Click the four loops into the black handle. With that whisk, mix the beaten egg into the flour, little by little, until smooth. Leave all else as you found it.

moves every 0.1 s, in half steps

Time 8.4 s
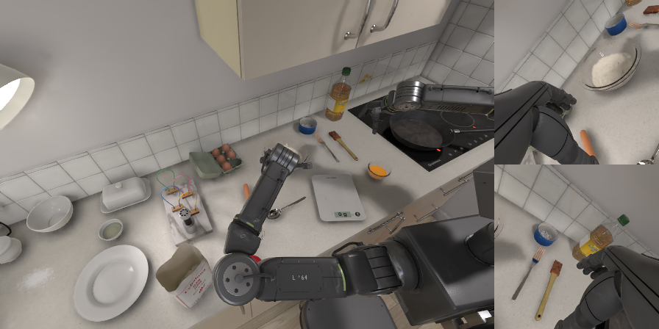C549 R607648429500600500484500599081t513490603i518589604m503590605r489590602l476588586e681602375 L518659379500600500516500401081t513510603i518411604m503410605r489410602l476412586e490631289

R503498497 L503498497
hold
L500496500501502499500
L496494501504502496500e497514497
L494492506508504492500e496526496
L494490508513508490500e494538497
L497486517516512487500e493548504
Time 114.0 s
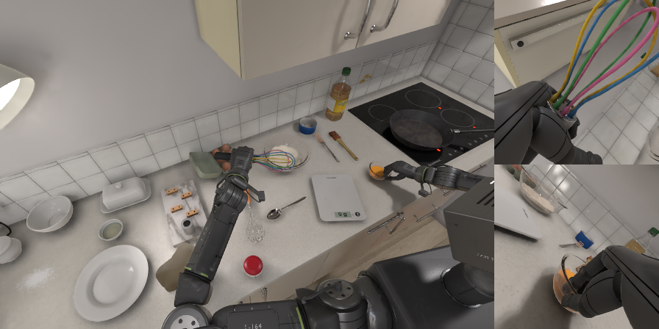C549 R636701407473592530438460567000t515530605i520543606m503540603r490541602l478547592e716647332 L497642386511564576483576438009t513498605i516475571m505477566r493480565l485470583e467644267

hold
hold
hold
R501498499
R503496500
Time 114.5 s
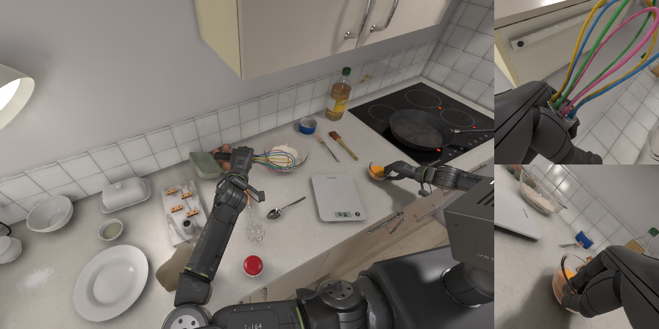C549 R636701407473592530438460567000t514529605i520543606m503540603r490541602l478548592e716647332 L497642386511564576483576438009t513498605i516475571m505477566r493480565l485470583e467644267

hold
hold
R503498497
hold
hold
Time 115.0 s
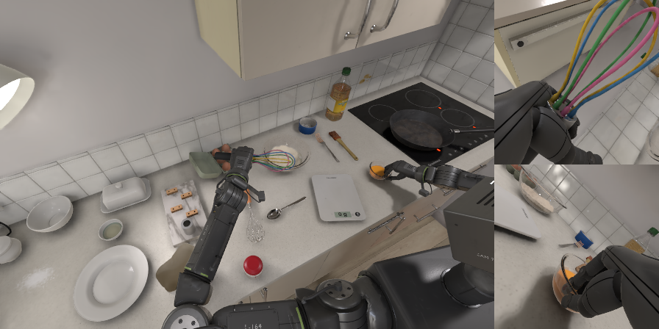C549 R637701407473592530438460567000t514529605i520543606m503540603r490541602l478548592e716647331 L497642386511564576483576438009t513498605i516475571m505477566r493480565l485470583e467644267

R501498499
R501494499
R501486499l500498500
R500470497501500501500
R497452497504500501500
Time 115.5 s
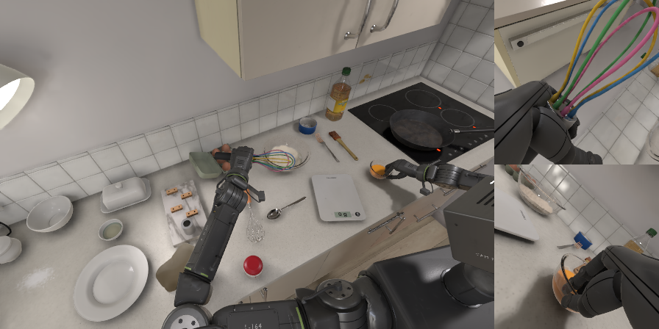C549 R637699407473592530438460567000t514529605i520543606m503540603r490541602l478548592e716647331 L497642386511564576483576438009t513498605i516475571m505477566r493480565l485470583e467644267

R497432497506500500500
R494416497508500500500
R494408497508500500500
R494410497508500500500
R497422497507500499500
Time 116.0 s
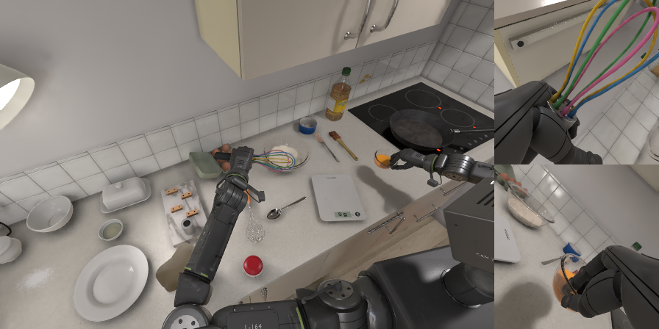C549 R636682407473590535438456565000t514529605i520542606m503540603r490541602l478548592e718645328 L497642386511564576483577438009t513498605i516475571m505477566r493480565l485470583e467644267

R497440497
R500462497504500499500
R500480497503500500500
hold
hold
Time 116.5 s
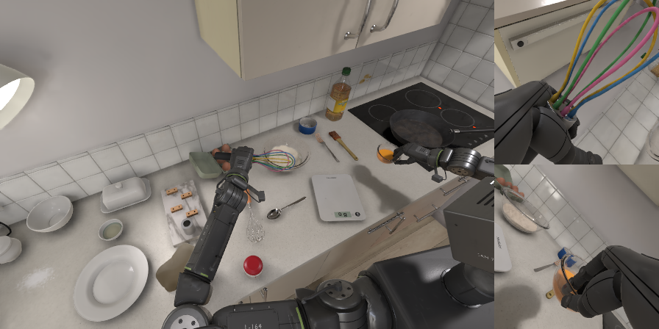C549 R635676407474589536438456565000t514529605i520542606m503540603r490541602l478548592e718644327 L497642386511564576483576438009t513498605i516475571m505477566r493480565l485470583e467644267

hold
hold
hold
hold
hold
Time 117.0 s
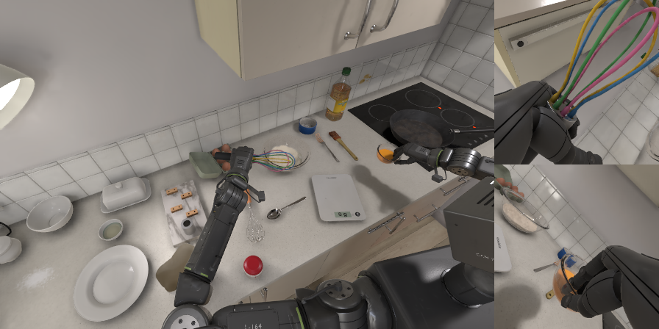C549 R635676407474589536438455565000t514529605i520542606m503540603r490541602l478548592e718644327 L497642386511564576483576438009t513498605i516475571m505477566r493480565l485470583e467644267

hold
Rt499525489i496485494r501496498l500497499
hold
Ri497487494
Ri500489495r500498499l500499499
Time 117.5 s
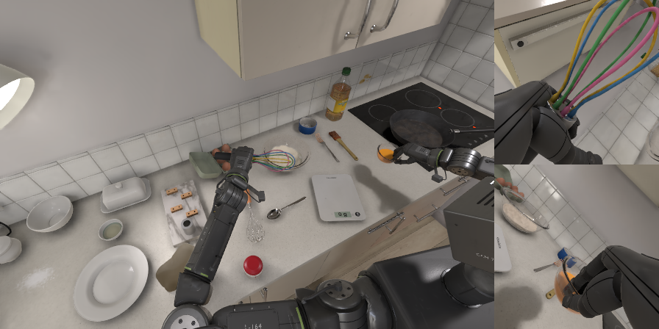C549 R635676407474589536438455565000t514530605i519543606m503540603r490541602l478547592e718644327 L497642386511564576483576438009t513498605i516475571m505477566r493480565l485470583e467644267

hold
Ri496485493
Ri496484493l499499500
hold
Ri498485494m500498499r501497498
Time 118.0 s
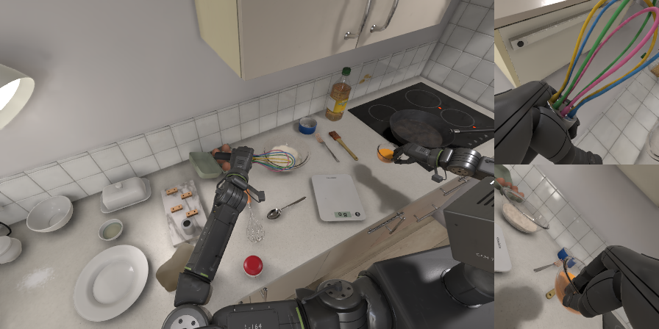C549 R635676407474589536438455565000t513531605i516544606m503541603r490541602l478547592e718644327 L497642386511564576483576438009t513498605i516475571m505477566r493480565l485470583e467644267

Ri500487495
hold
Ri498485494m501498499r500498499l499499500
hold
hold
